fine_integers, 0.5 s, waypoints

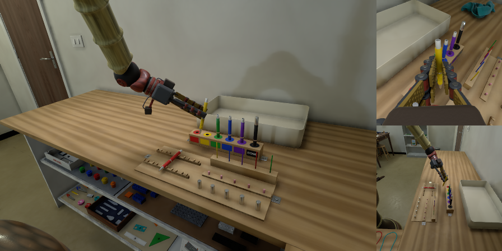R 749 -10 150, 33 -76 -56, -88 -46 11, 11. Base. Camera 100 -235 436, 83 35 -44, 36 -93 -7
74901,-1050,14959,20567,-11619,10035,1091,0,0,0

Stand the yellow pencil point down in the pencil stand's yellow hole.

78576,-803,13205,17510,-12396,12250,20,10,-3,0
